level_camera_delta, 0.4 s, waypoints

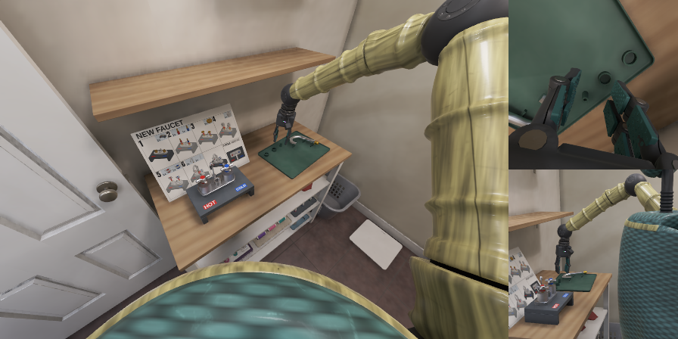R 141 518 735, -6 99 8, -95 -8 29, 44. Base. Head 3 46. Camera 616, 0 72 70, 100 0 0

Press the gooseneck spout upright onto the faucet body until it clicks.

R564514555488597495500 B500500500
